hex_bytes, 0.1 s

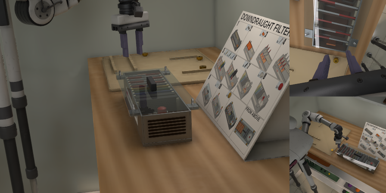R -56 284 1360, 1 100 0, -83 0 -55, 41. Base. Camera 1232, -2 30 95, 100 6 0

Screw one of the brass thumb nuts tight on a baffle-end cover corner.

7237E88528007FF965A15800800800
